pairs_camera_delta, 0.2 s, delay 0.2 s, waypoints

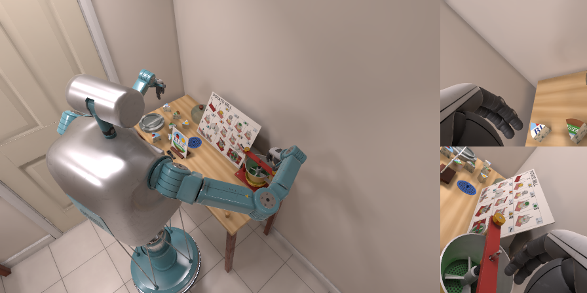R 256 87 1210, -2 63 77, -29 -75 60, 43, tips 15 18 124, 24 76 125, 6 76 125. L -368 -320 1528, -3 65 76, -9 76 -65, 41, tips 15 -19 125, 24 -75 125, 7 -75 126. Base. Camera 1211, 0 -66 -75

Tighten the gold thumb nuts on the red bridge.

R: position x=+17 y=+19 z=-7 rotation rx=-0.5 ry=-1.7 rz=-2.7 grip=+1 thumb thumb_x=+0 thumb_y=+0 thumb_z=+0 index index_x=+0 index_y=+0 index_z=+0 middle middle_x=+0 middle_y=-1 middle_z=+0 | L: position x=-1 y=+0 z=+0 rotation rx=+0.0 ry=+0.1 rz=+0.1 grip=-1 thumb thumb_x=+0 thumb_y=+0 thumb_z=+0 index index_x=+0 index_y=+0 index_z=+0 middle middle_x=+0 middle_y=+0 middle_z=+0 | base forward=+0 left=+0 turn_left=+0.0
